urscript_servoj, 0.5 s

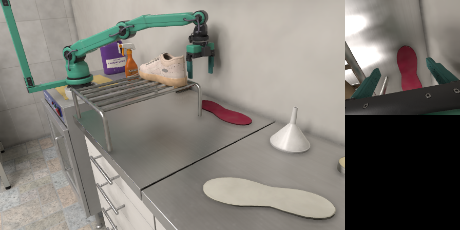R joints -33 66 22 91 35, 558 356 143, 1 0 -100, 4 100 0, 100. Camera 1320 -330 426, -75 52 -42, 59 81 -5
servoj([-0.5681, 1.1496, 0.3889, 1.5963, 0.6098])
rq_move(22)

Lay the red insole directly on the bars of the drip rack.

servoj([-0.5655, 1.3103, 0.3580, 1.4470, 0.6945])
